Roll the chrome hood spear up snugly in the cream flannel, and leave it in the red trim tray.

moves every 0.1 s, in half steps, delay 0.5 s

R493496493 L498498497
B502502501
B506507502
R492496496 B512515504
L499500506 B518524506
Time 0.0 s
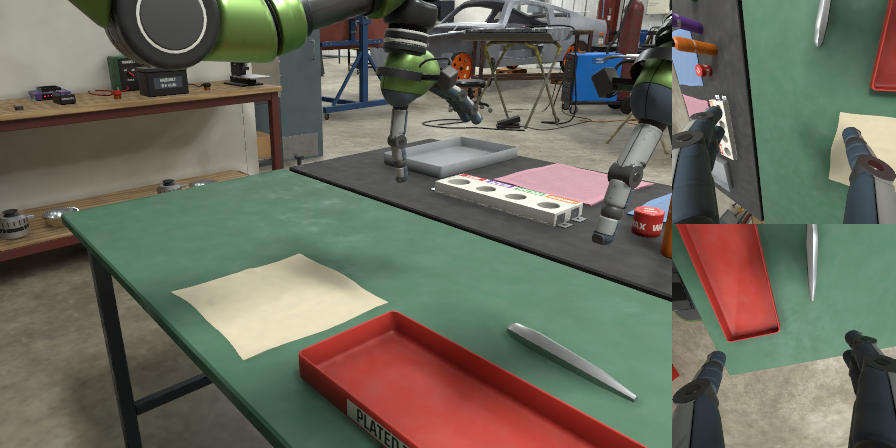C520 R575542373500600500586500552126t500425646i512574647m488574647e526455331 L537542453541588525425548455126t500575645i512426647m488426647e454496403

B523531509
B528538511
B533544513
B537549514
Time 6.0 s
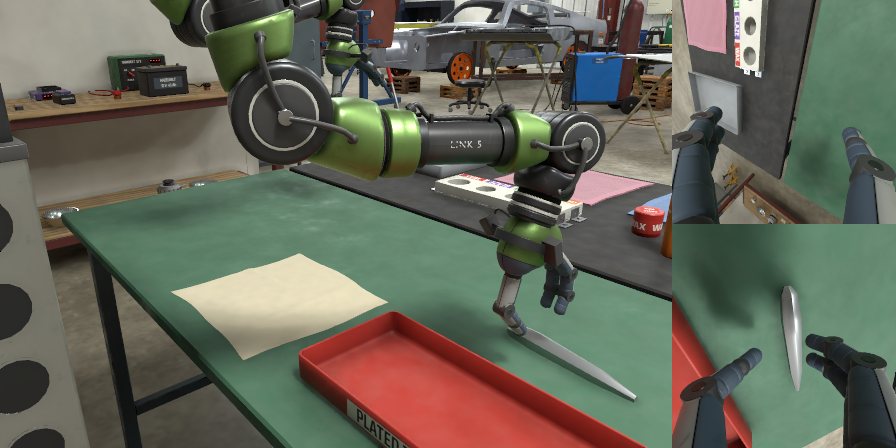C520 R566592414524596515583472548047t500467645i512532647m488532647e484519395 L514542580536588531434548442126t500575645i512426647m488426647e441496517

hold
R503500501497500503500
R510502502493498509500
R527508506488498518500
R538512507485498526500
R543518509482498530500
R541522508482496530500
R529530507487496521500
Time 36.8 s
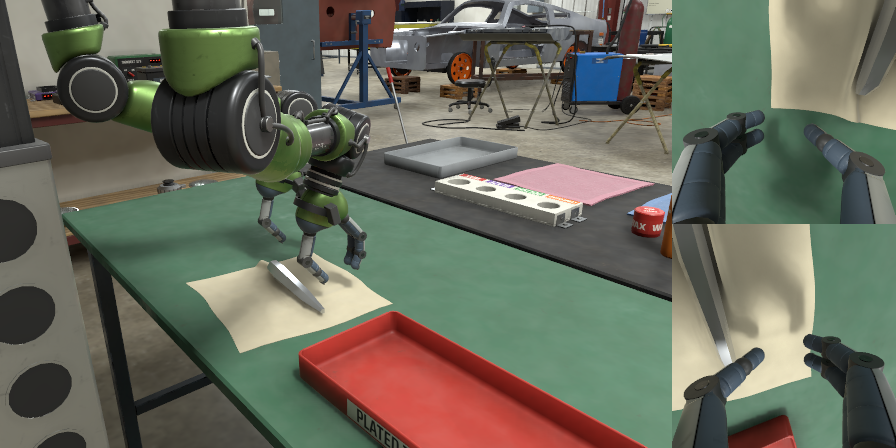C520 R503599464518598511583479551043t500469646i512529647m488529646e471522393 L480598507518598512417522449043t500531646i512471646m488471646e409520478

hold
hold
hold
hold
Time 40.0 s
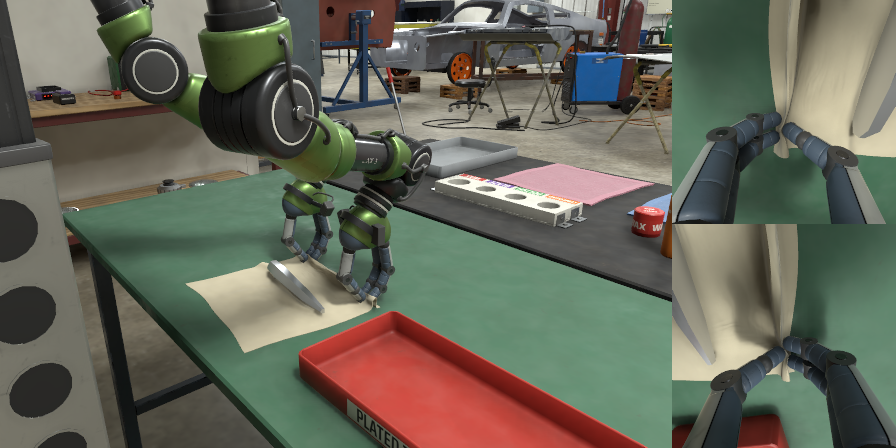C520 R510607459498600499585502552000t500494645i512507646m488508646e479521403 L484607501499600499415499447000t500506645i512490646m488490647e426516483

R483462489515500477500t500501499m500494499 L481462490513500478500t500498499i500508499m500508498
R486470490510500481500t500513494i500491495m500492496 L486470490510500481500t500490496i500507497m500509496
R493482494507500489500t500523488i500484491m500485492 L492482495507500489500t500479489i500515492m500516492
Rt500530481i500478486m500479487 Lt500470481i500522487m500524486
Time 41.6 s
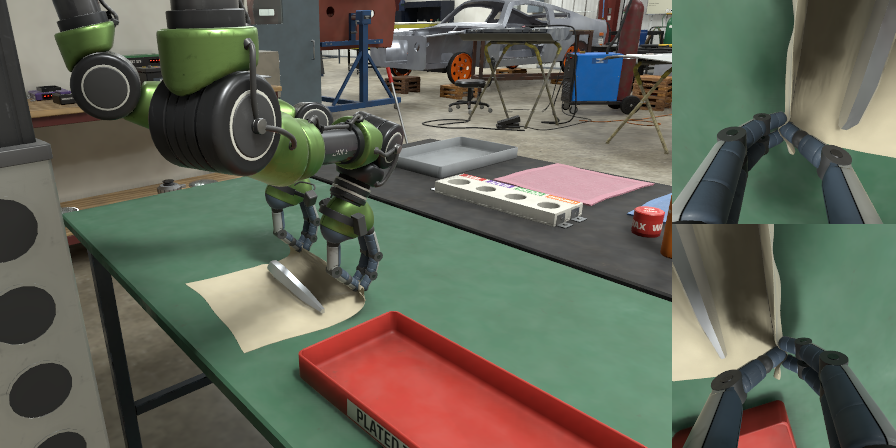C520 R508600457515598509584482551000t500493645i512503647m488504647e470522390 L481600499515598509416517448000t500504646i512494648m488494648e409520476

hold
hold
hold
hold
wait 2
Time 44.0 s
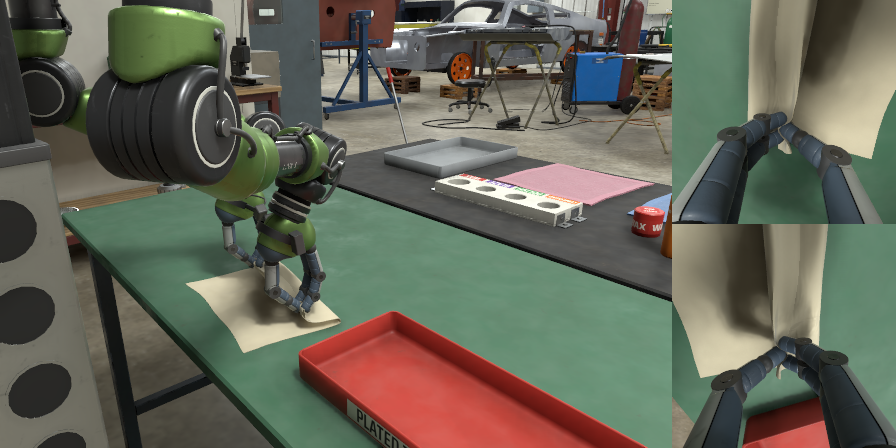C520 R483603442510599506585489552000t500493645i512503647m488504647e463519372 L459603485510599506416511448000t500504646i512495647m488494648e388521470

hold
hold
hold
Rt500527483m500480488 L497500499t500471481i500523487m500525486
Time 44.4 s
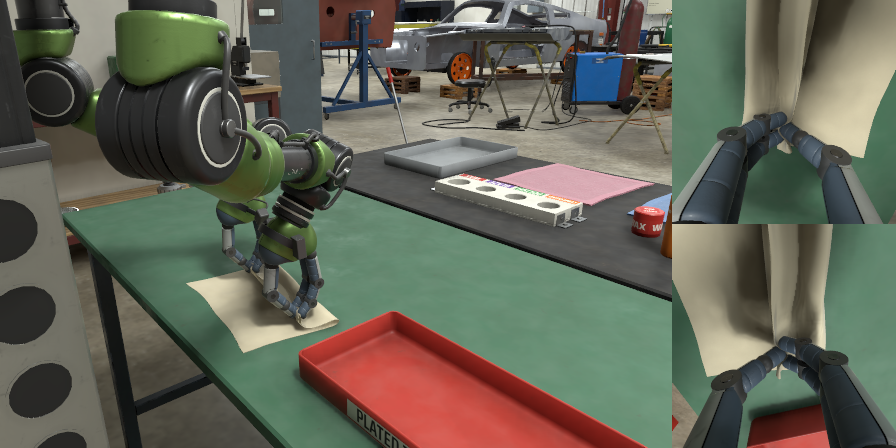C520 R483604442506600503585493552000t500493645i512503647m488504647e464519373 L459604485506600504415507447000t500504646i512495647m488494648e390522470

R497498497502498499500t500517490i500489493m500490493 L495498498t500483488i500512492m500514491
R493492494504498494500t500494498i500510499m500510499 L492492495504500494500t500507497i500492498m500492498
R488484492507500489500t500478500i500525500m500521500 L488484492507500489500t500519499i500480499m500480499
R479474484509500484500t500475501i500525500m500525501 L477474485511500483500t500526501i500476501m500476500
R466468477511500483500i500520501 L464468477511500483500t500522501i500480501
R447474462507500491500t500492500i500509500m500509500 L440476465505500492500t500511501i500490501m500491500
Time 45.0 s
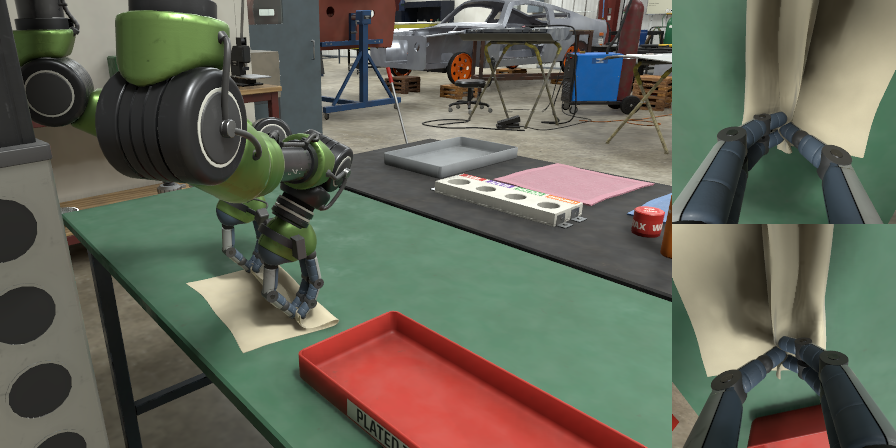C520 R482604442506600503585493552000t500493645i512503647m488504646e464519373 L458604485506600504415507447000t500504646i512494647m488494648e390522470

R433488452501500502500t500498500m500503500 L423490454498500501500i500497500
R432508451492500514500 L420510453492500512500
R442524458488500519500 L429522458487500518500
R459528470488500519500 L451526471490500519500
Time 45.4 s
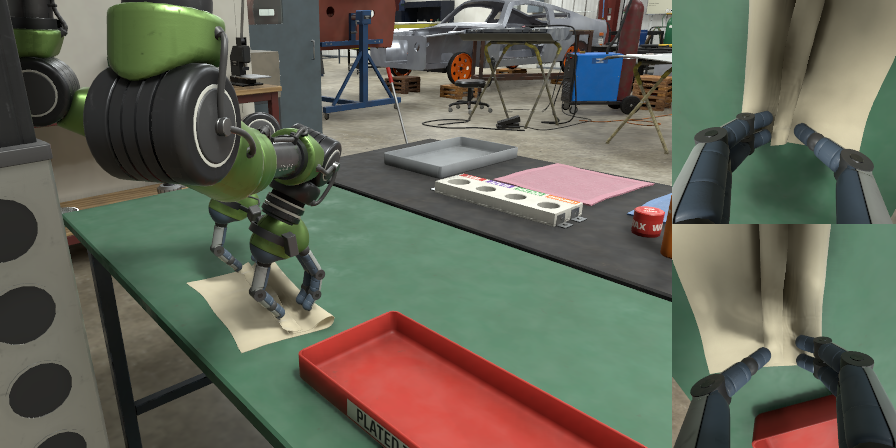C520 R480600440514599508584484552038t500471645i512526646m488527647e463518366 L456600483514599509416516448037t500527645i512473647m488473647e381521469

R476522481491500516500 L470522483491500516500
R488512492 L486514492
hold
R497502499
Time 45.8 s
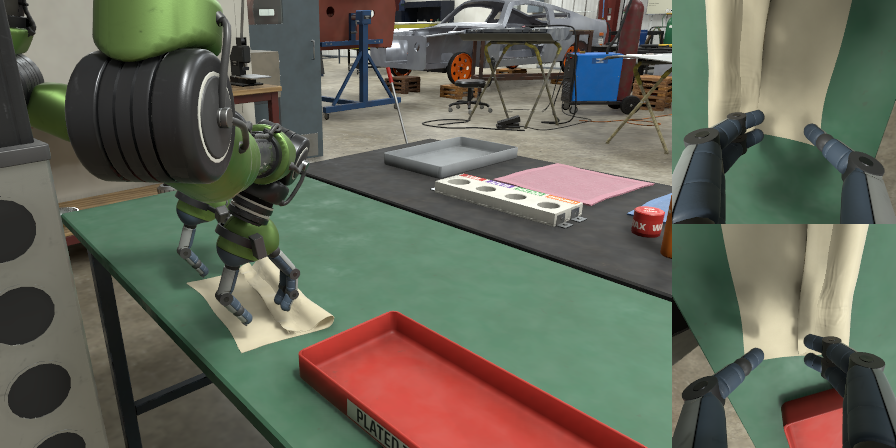C520 R469600432510599506584488552043t500469645i512530646m488529646e466515358 L443600475510599506416512448043t500531646i512470647m488470647e371519468

hold
hold
hold
R500504504498500501500t500504500i500495500m500495500 L501504504498500501500t500494500i500505500m500505500
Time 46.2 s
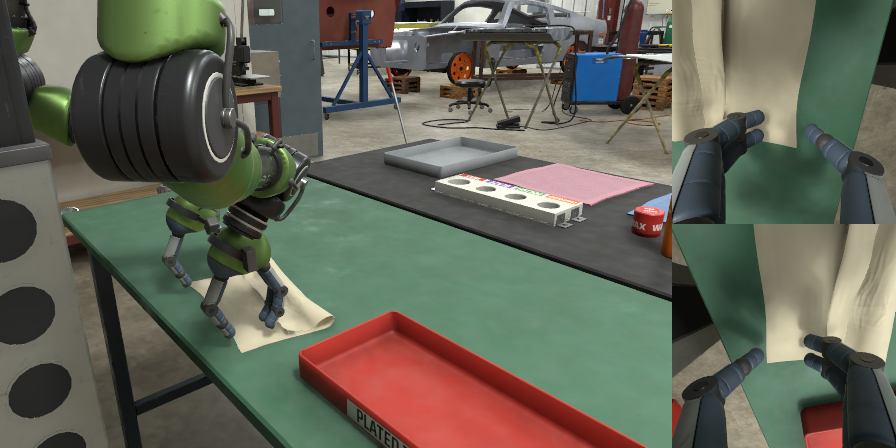C520 R466603430503600502585496553043t500469645i512530646m488529646e466515359 L439603473503600502415504447043t500531646i512471647m488470647e372519468

R496510508499500503500 L502508506497500503500
R495516510498500505500t500504500i500495500 L504514509496500506500t500494500i500505500m500505500
R496518512496500506500t500504500i500495500m500495500 L504518509496500508500t500494500i500505500m500505500
R499516509496500506500t500504500i500495500m500495500 L505516509t500494500i500505500m500505500
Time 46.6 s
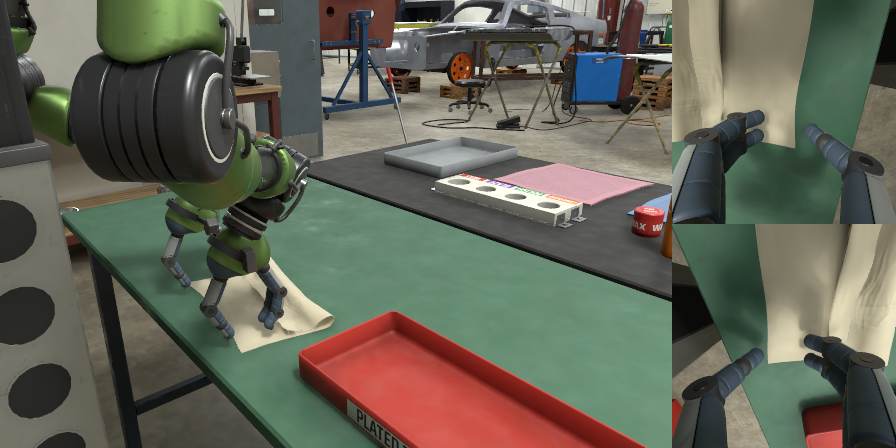C520 R465603430503600502585496553043t500469645i512530646m488529646e466515359 L439603473503600502415504447043t500531646i512471647m488470647e372519468

R500512506t500504500i500495500 L505512507497500503500t500494500i500505500m500505500
R503506503499500503500t500504500i500495500m500495500 L504506505t500494500i500505500m500505500
R503502501t500504500i500496500m500496500 L505502502t500494500i500505500m500505500
R504502500t500504500i500496500m500496500 L505502502t500494499i500505500m500505500
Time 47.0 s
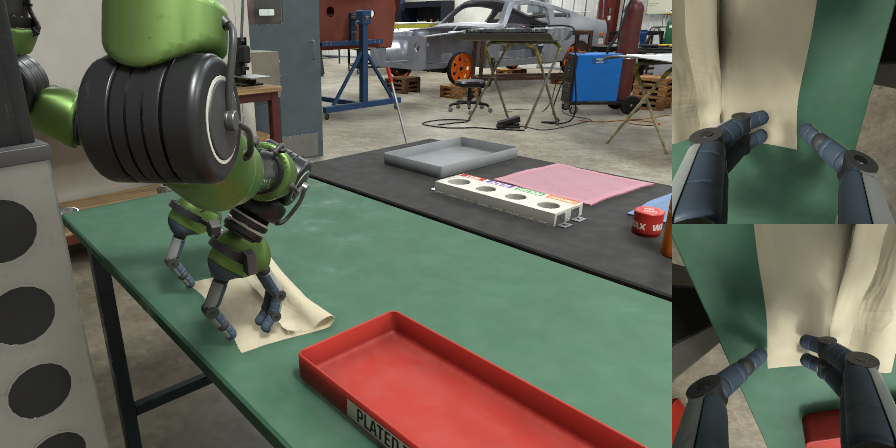C520 R465605431501600500585499553033t500474645i512524646m488524646e466517362 L439605474500600500415500447031t500524646i512476647m488476647e375520468

R504504500t500504500i500496500m500496500 Lt500494499i500505500m500505500
R505504502t500504501i500496501m500496501 L503502503t500494500i500505500m500504500
R505504502t500504501i500497501m500497501 L503502503i500504500m500504500
R504504500t500504501i500496501m500496501 L503502503t500496500i500504500m500504500
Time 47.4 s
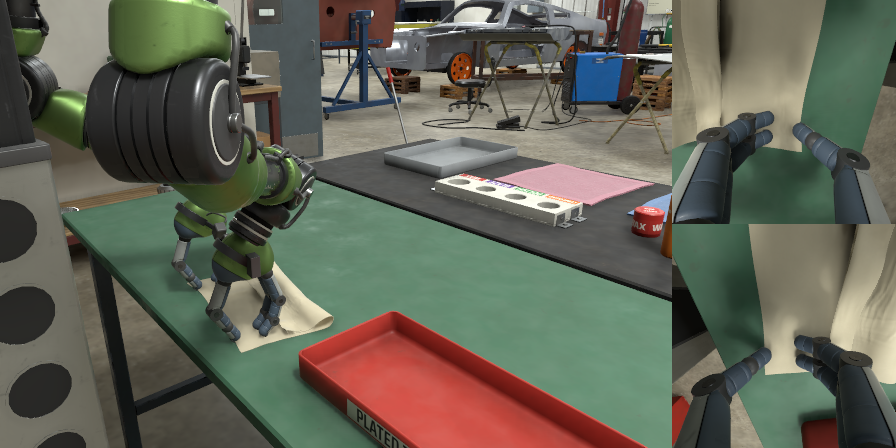C520 R465607432499600499585501553022t500479645i512518646m488518646e466517364 L440607475499600499415499447017t500516646i512482647m488482646e377520468

R504504500t500506500i500495500m500496500 L505504502t500495500i500504500m500504500
R505504502t500506499i500495500m500495500 L505504502t500495500i500504500m500504500
R505506502t500506499i500495500m500495500 L505504502t500495500i500504500m500504500
R505504502t500505500i500495500m500496500 L503504503t500495500i500504500m500504500
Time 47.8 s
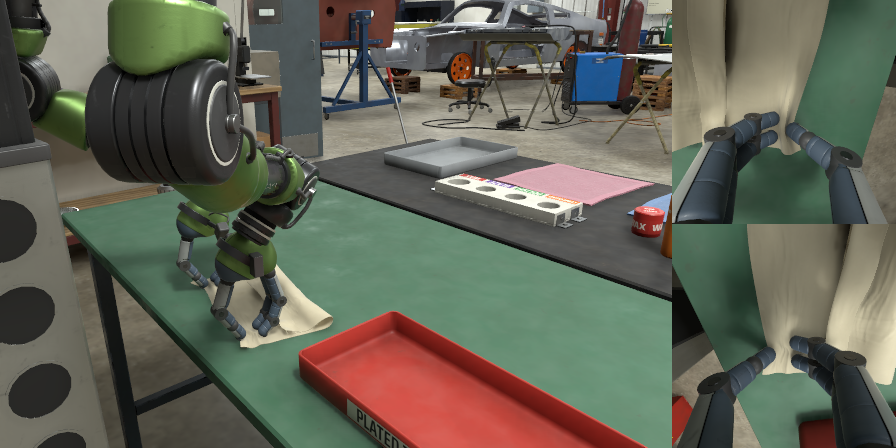C520 R466607433499600499585501553013t500483646i512514646m488514646e465517365 L441607476499600499415499447005t500510646i512488646m488487646e378520468

Rt500505500i500496500m500496500 L503504503i500505500m500504500
R503498501501500497500t500504500i500496500m500496500 L503498503503500497500t500499500i500505500m500505500
R505492502504500492500t500505500i500495500m500496500 L506492504506500493500t500499499i500506499m500506499
R508478504510500486500t500506500i500495500m500495500 L507478506510500486500i500507499m500507499
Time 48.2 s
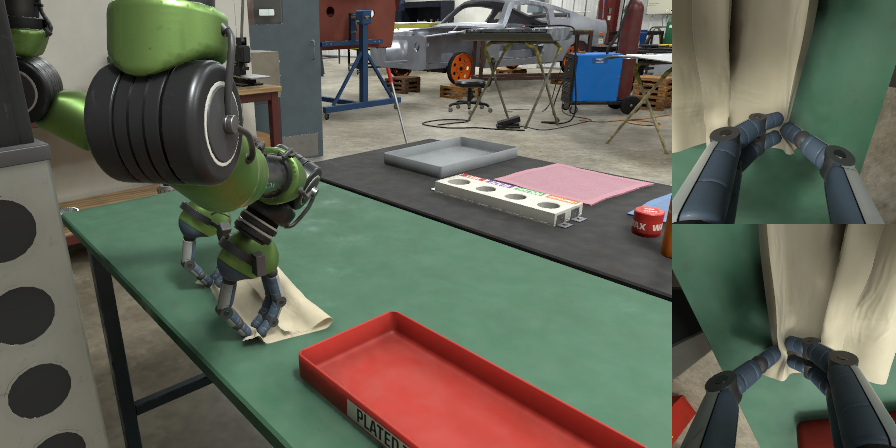C520 R467607433499600499585502553001t500489645i512508646m488508646e465518366 L442607476499600499415498447000t500505646i512491646m488491646e379520468

R508464505512500481500t500502499i500498499m500499499 L508466505512500481500t500491496i500506497m500505497
R508462504512500481500t500514493i500489495m500489495 L506464504512500481500t500480490i500513493m500512493
R505470502509500484500t500524486i500480490m500481490 L505470502510500486500t500471483i500521488m500520489
Rt500530480i500475486m500476487 L503482501505500492500t500470480i500523486m500523487
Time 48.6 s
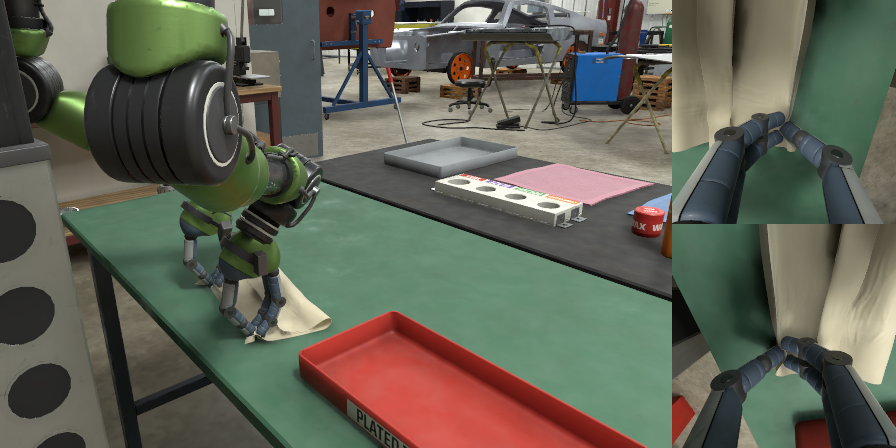C520 R467606434499600499585501553000t500492646i512505647m488505647e465518366 L442606476500600499415499447000t500506647i512493648m488493647e379520468

R500494500503500497500t500530481 Lt500471481i500523487
hold
hold
hold
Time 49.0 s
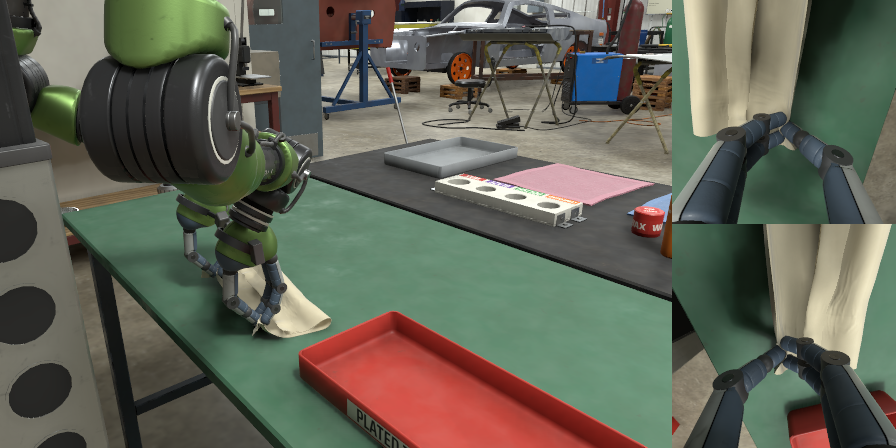C520 R469601435510599506584488552000t500493646i512504647m488504647e466516360 L444601477510599506416512448000t500505646i512494647m488494647e372519467

hold
R510496505501500497500 L508496505503500497500
R522490513502500495500 L519492512504500494500
R545482528507500489500 L543484524507500489500
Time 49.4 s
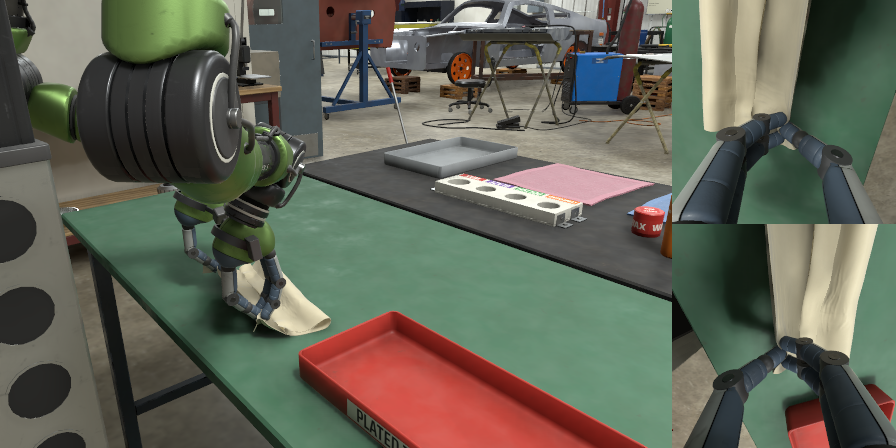C520 R469600435512599507584486552000t500493646i512504647m488503647e467515359 L445600477512599507416514448000t500504646i512494647m488495647e371519467

R563478543508500486500 L562478534508500486500
R580480553508500486500 L577478546508500488500
R587486557 L583486550505500492500
R587500555 L580500549501500497500
R583512550499500503500 L572512544499500503500
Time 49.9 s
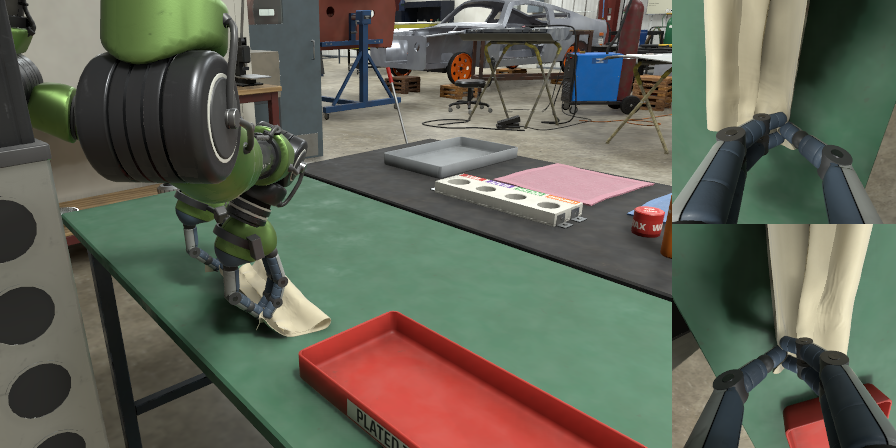C520 R472599436513599508584484552000t500493646i512504647m488503647e466516360 L446599479514599509416516448000t500504646i512495647m488495647e372519467

R571524542494500507500 L561524537496500508500
R558532536492500512500 L547532529494500513500
R541534525489500515500 L536534521491500516500
R530530519489500517500 L525530516489500517500
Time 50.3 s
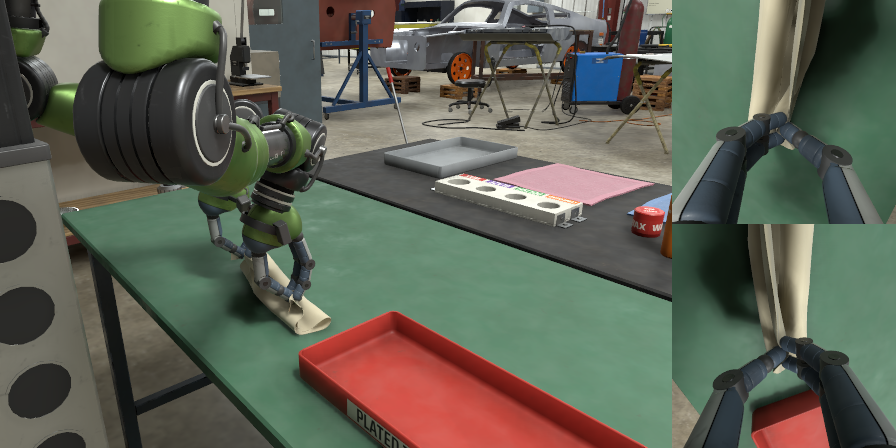C520 R485596445519597512583477551000t500493646i512504647m488503646e463518369 L459596486520597512417523449000t500504646i512495647m488495647e383521468

R517522511490500514500 L516522509490500514500
R510514505493500511500 L508514505493500511500
R503506501
R500502500 L500502500499500503500
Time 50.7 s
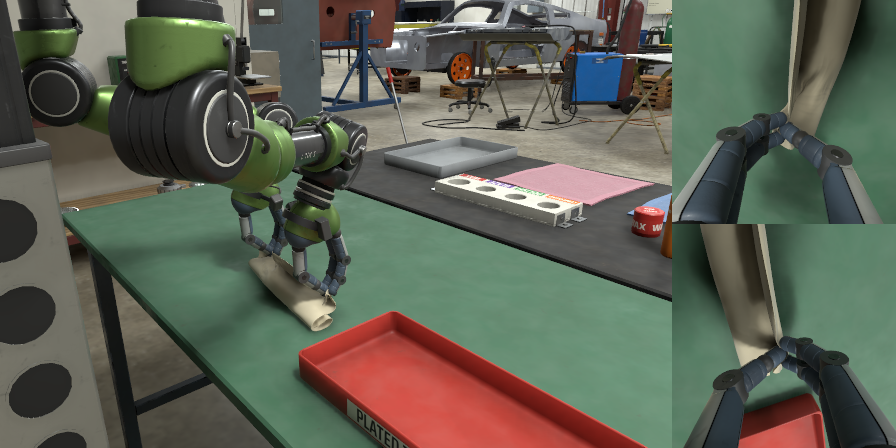C520 R497600452515598509584483552000t500493646i512504647m488503647e466521383 L469600492515598510416518448000t500504646i512495647m488495647e397522472

hold
hold
hold
hold
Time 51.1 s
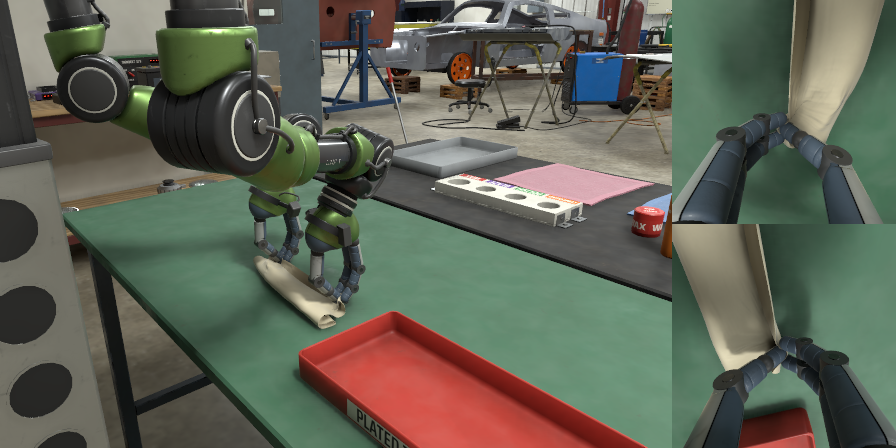C520 R500604454506600504585493552000t500493646i512504647m488503647e470522390 L472604494507600504415508448000t500504646i512495647m488494647e405521475

hold
R500500500t500529482i500477487m500478488 Lt500473482m500522488
R502498499t500519488i500486491m500487492 L500498500t500483488i500513492m500513492
R503492501501500497500t500498496i500505497m500506498 L501492502502500495500t500504497i500495498m500495498
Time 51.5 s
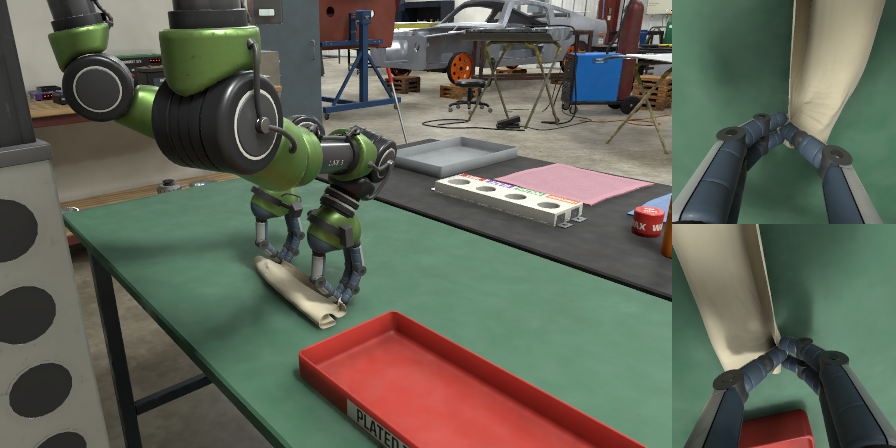C520 R500605454506600504585493552000t500493646i512504647m488503647e470522390 L472604494506600504415507448000t500504646i512495647m488494647e406521475

R503482501504500494500t500483499i500517499m500518500 L501484504507500489500t500517500i500485500m500485500
R493470505505500492500t500480501i500521501m500521501 L493472511510500481500t500521501i500482501m500481501
R482462509507500489500t500483502m500517502 L484462521515500477500t500519502i500483501m500483501
R465460520507500489500t500493501i500508501m500508501 L467458542515500477500t500509501i500492501m500492501
R449466530t500499500 L455458564514500480500t500502500i500497500
R439476536502500499500 L447462580510500486500
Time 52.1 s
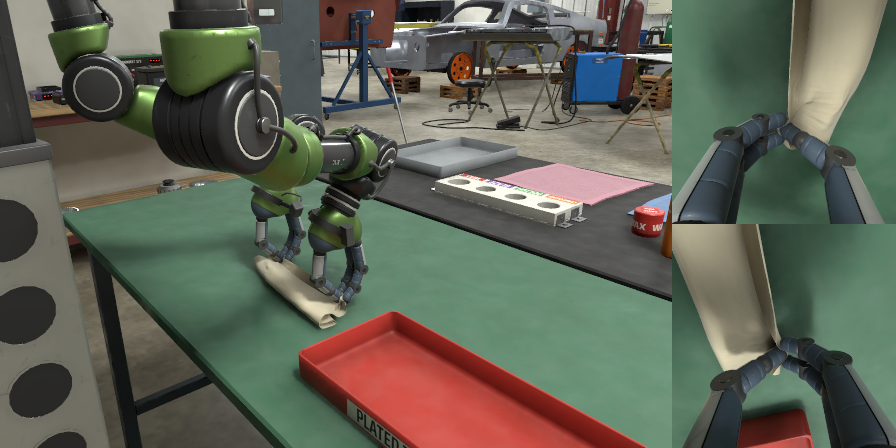C520 R501604455507600504585492552001t500490643i512508645m488508645e470522390 L473603495508600505415510448001t500508643i512491645m488491645e405521475

R434486542498500505500 L443468587507500489500m500501500
R434494542495500508500 L442472590505500492500
R433498542493500511500 L442472590504500494500
R434500540494500513500 L444472589505500496500
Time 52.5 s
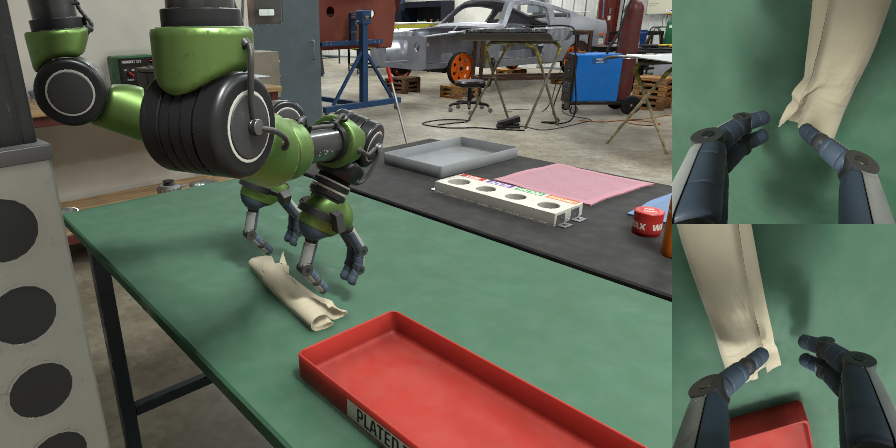C520 R496597457513599508584485552032t500474646i512524647m488524647e468521386 L469597501521597513418525449033t500526645i512476647m488475647e393522471

R437500536494500513500 L445472582505500496500
R450500527495500510500 L456478565505500496500
R465500520 L468484546
R480500510 L484492525
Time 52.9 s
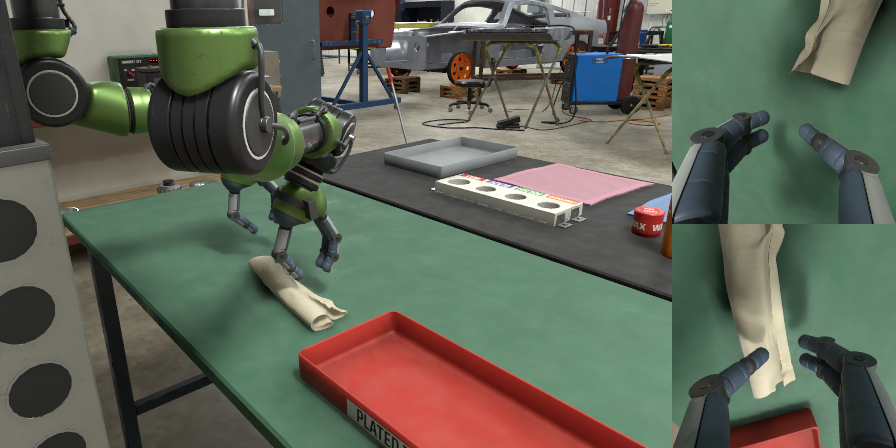C520 R485596465510599505585489552032t500475645i512524647m488524647e470522390 L460592516527595515419531450032t500525645i512476647m488476647e389521468

R491500504499500503500
L498498501
hold
hold
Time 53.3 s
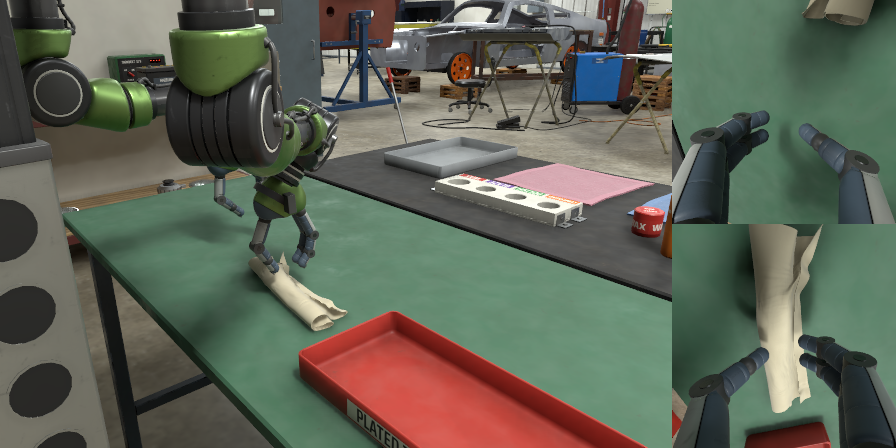C520 R476596470504600502585495552032t500475645i512524647m488524647e472522395 L452588529529594517420534451032t500525645i512476647m488476647e389521466

hold
hold
L500498496
hold
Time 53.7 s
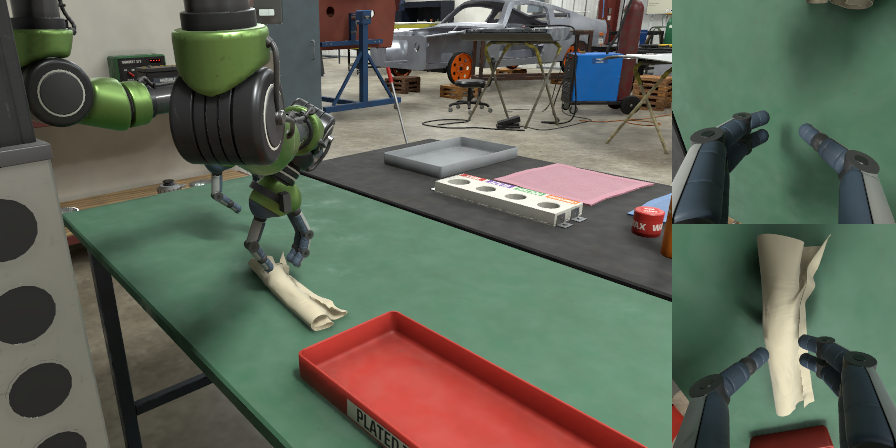C520 R475596471503600501585497552032t500475645i512524647m488524647e472522396 L451587530529594518420534451032t500525645i512476647m488476647e390521467

hold
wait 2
R499504498t500492500i500508500m500508500
R499510498501500502500t500486500i500515500m500514500
R501522497499502503500t500487500i500513500
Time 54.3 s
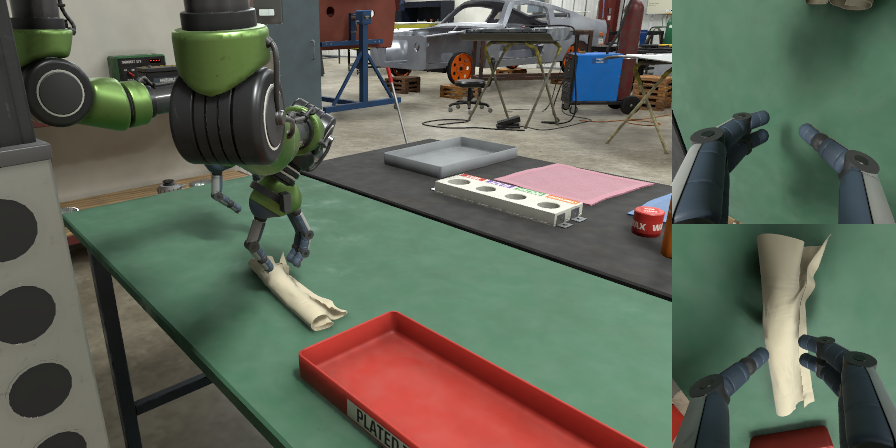C520 R475596471503600501585497552032t500475645i512524647m488524647e472522396 L451587530529594518420534451032t500525645i512476647m488476647e390521467

R501530497498502505500
R501538497498502505500
R500542500
R499538498499500503500
R499530498
R499520498
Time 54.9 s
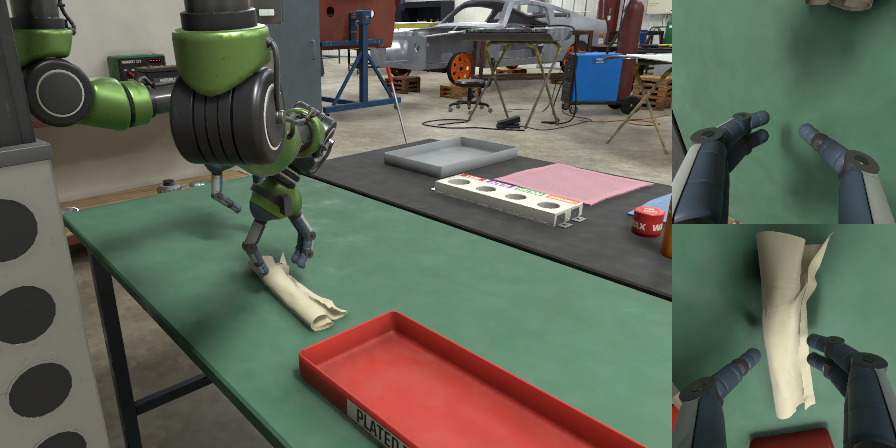C520 R475598471502600501585497552054t500464646i512535647m488535647e472522397 L451587530529594518420534451032t500525645i512476647m488476647e390521466

hold
R499506498m500501500
hold
Ri500501500
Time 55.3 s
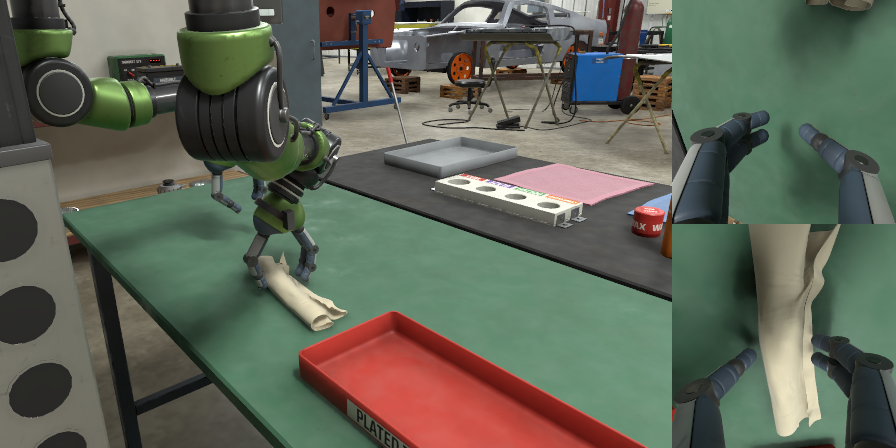C520 R475605471500600500586500552060t500461645i512538647m488538647e473521400 L451587530529594518420534451032t500525645i512476647m488476647e390521466

Ri500502500m500502500
hold
hold
Rt500508500i500492500m500492500
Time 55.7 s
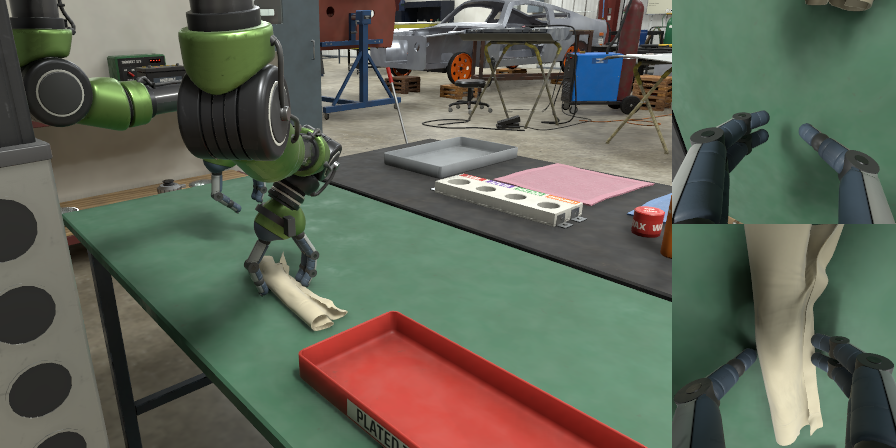C520 R475607471500600500586500552059t500461645i512538647m488537647e473521401 L451587530529594518420534451032t500525645i512476647m488476647e390521466

Rt500512500i500488500m500488500
Rt500512500
Rt500512500i500488500m500489500
Rt500505499i500497500m500497500
Rt500516495i500489497m500489497
Rt500526490i500481494m500481494
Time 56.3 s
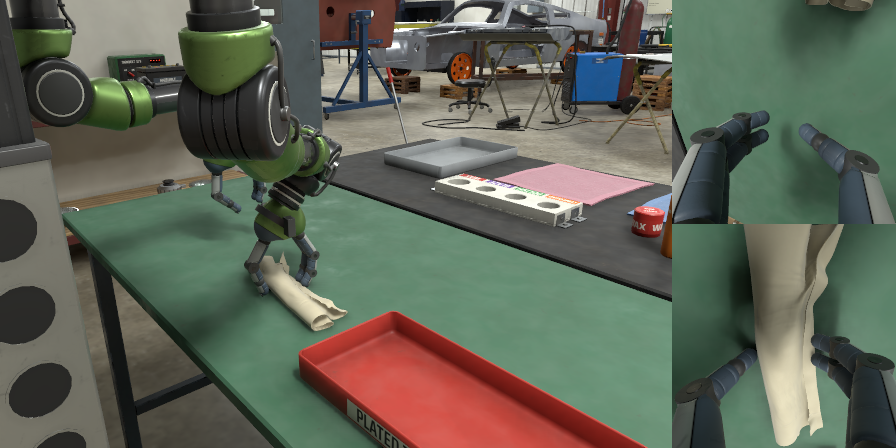C520 R475607471500600500586500552050t500465645i512533646m488533646e473521401 L451587530529594518420534451032t500525645i512476647m488476647e390521467

R499504496t500527488i500479493m500479493
Ri500479494
Rt500523490
R496500495
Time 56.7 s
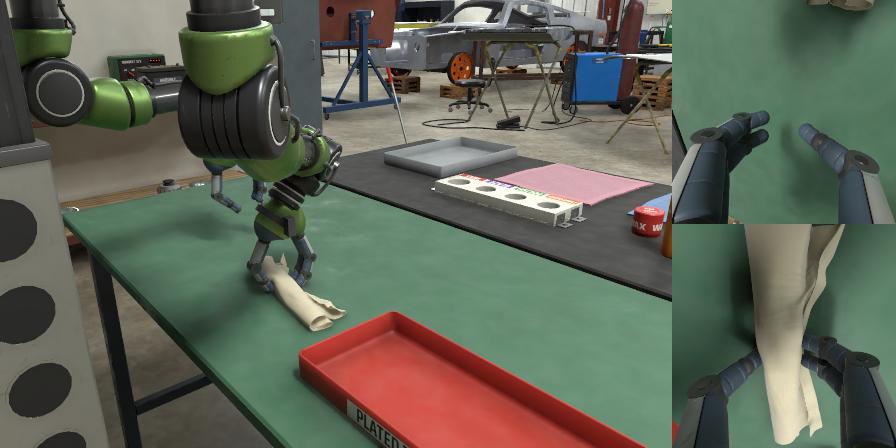C520 R475607471499600500586501552032t500475645i512525646m488524646e473521401 L451587530529594518420534451032t500525645i512476647m488476647e390521467

R496494495t500522491
R498486494i500479493
R499474496
R500466500i500479493m500479493
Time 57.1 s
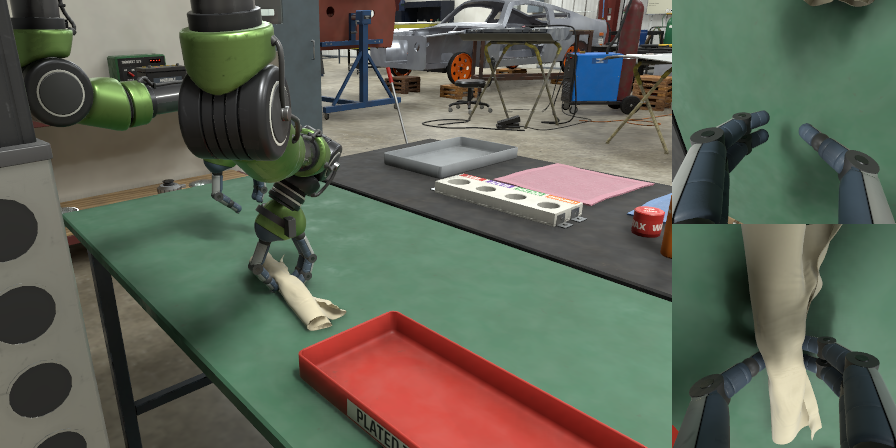C520 R475607471500600500586500552026t500480642i512524645m488523645e473521401 L451587530529594518420534451032t500525645i512476647m488476647e390521467

R500470500
R499478498499500498500
Rt500522491i500479493
R499492498
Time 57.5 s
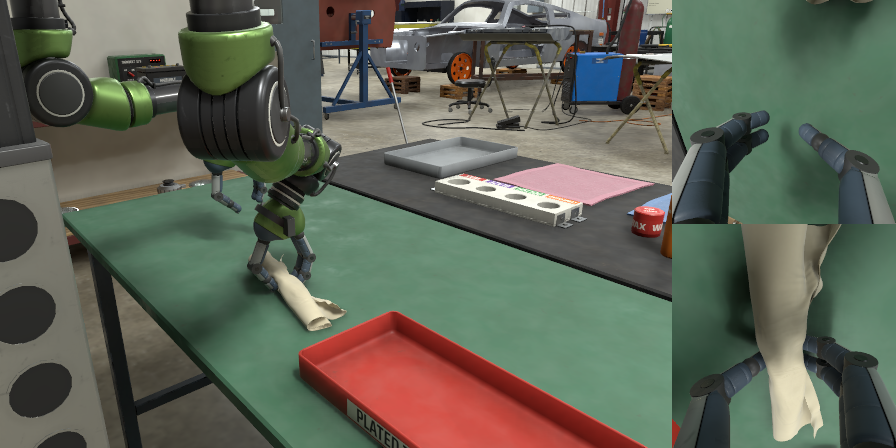C520 R475606470500600500586501552025t500481642i512523646m488523646e473521400 L451587530529594518420534451032t500525645i512476647m488476647e390521466

hold
hold
hold
hold
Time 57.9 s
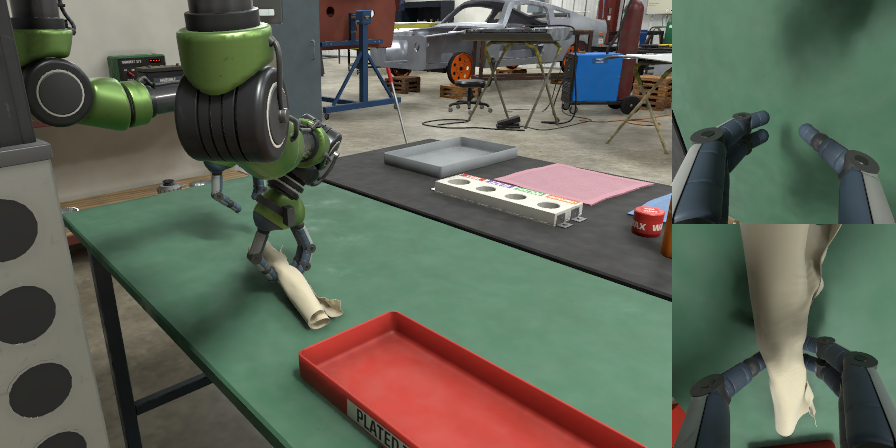C520 R475602471500600500586500552025t500481642i512523646m488523646e473521399 L451587530529594518420534451032t500525645i512476647m488476647e390521466

hold
hold
R499498496
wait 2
R503486497503500497500
R509470495507500491500
R519444487511500483500i500478493
R526424478514500475500
R537414456517500470500
R545414436517500470500
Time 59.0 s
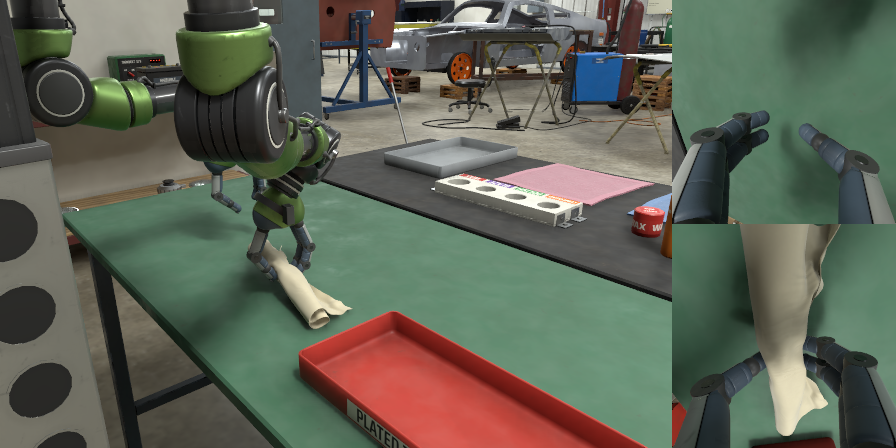C520 R475601470500600499586500552025t500481643i512523646m488523646e472521398 L451587530529594518420534451032t500525645i512476647m488476647e390521466

R553424414515500473500
R557438400513500478500i500479492m500479492
R558460387511498483500
R558478380506496487500t500522491
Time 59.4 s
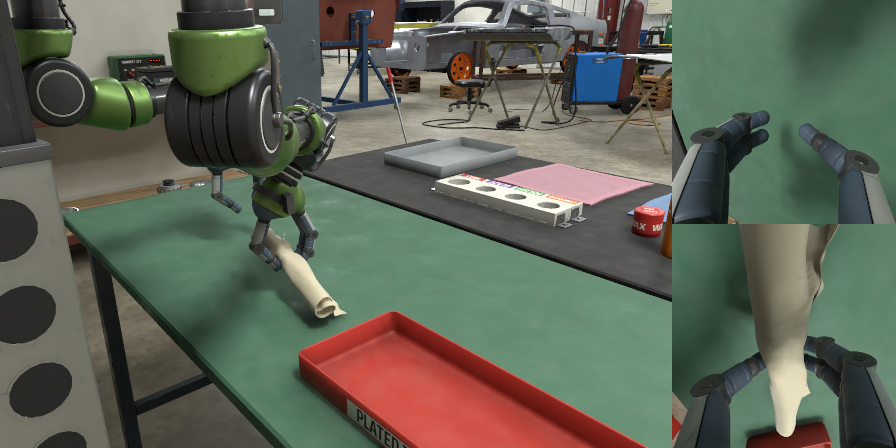C520 R479592468510599506585488551024t500481643i512523646m488523646e470522388 L451587530529594518420534451032t500525645i512476647m488476647e390521466

R559490378503494490500
R559496378502494493500 L497500499
R560498375501494497500
R560500375499494498500
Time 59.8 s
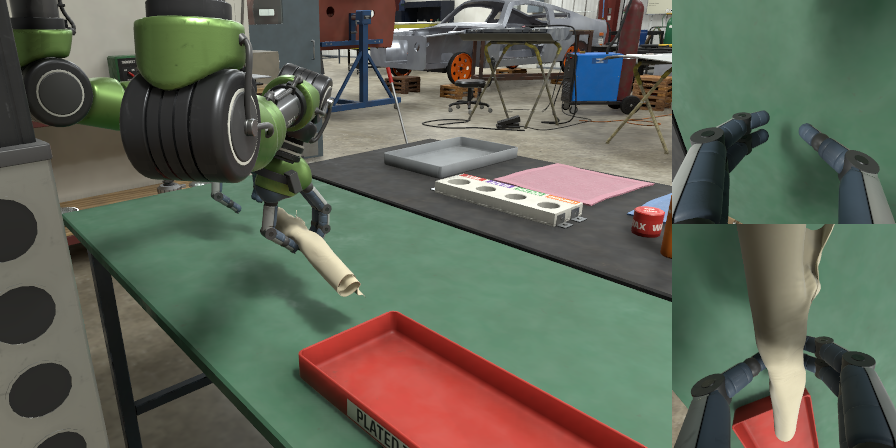C520 R488580454524596515582471550023t500481642i512522646m488522646e464519369 L451587530529594518420534451032t500525645i512476647m488476647e390521467

R560498375496494501500
R549498396494494502500
R529500434
R512500470
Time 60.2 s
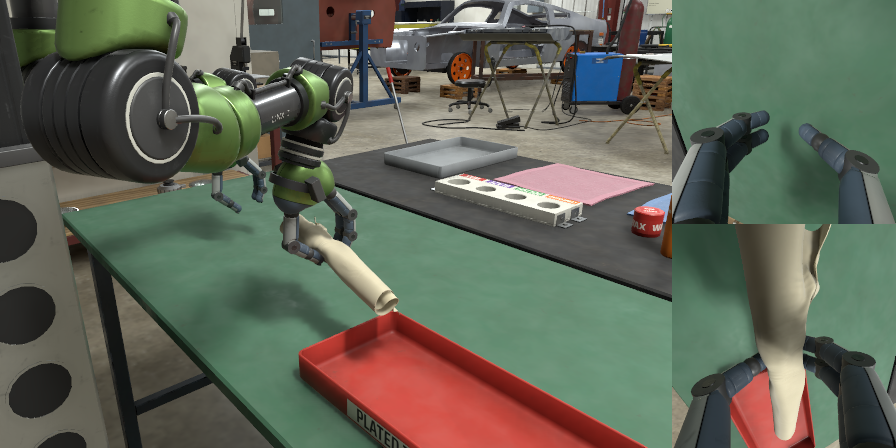C520 R498578434528594519579466551023t500481643i512522646m488522646e448513360 L451587530529594518420534451032t500525645i512476647m488476647e390521467

hold
hold
hold
hold
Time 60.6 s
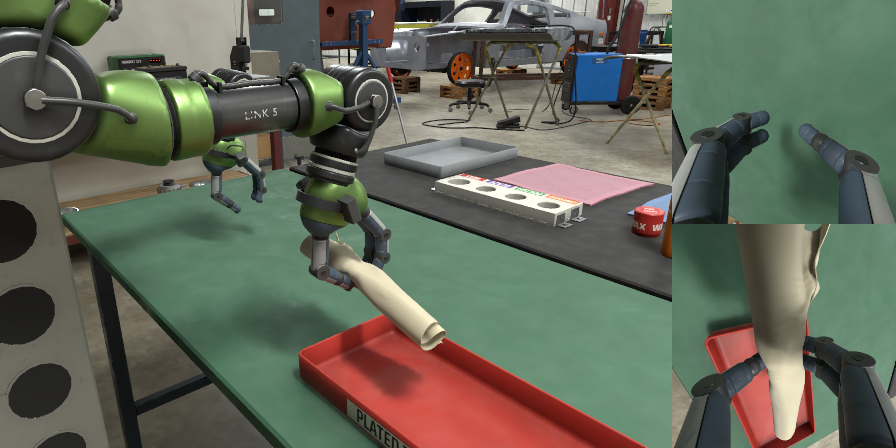C520 R508578414526595519577468554023t500481643i512522646m488522646e433511371 L451587530529594518420534451032t500525645i512476647m488476647e390521466

hold
B500499499
B500497498
B500496498
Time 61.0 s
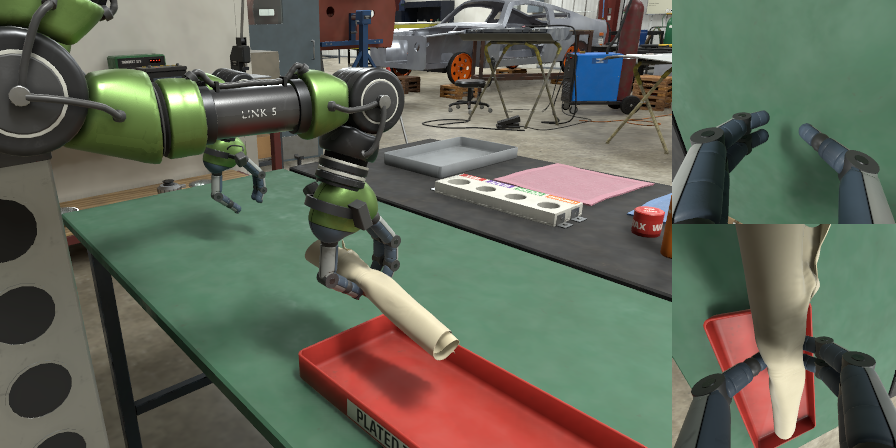C520 R509579412526595518577468555023t500481643i512522646m488522646e432511371 L451587530529594518420534451032t500525645i512476647m488476647e390521466

B499495497
B499494496
B499492496
B499491496
